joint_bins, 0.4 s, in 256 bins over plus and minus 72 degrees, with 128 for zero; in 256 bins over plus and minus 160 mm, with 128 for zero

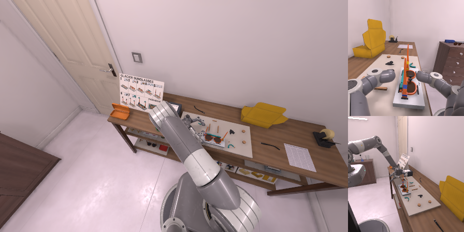R joints -56 72 -19 86 -75 111 -154, 508 104 127, 7 -100 -7, -100 -7 -1, 40, tips 0 -33 158, 30 124 158, 0 30 160, -30 124 157. Torso joints 858. Base. Camera 11 179 869, 58 18 -80, 30 -96 0

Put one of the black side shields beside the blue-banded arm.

128 110 130 133 135 119 155 67 128 128 128 128 128 128 128 128 128 128 128 128 128 128 128 128
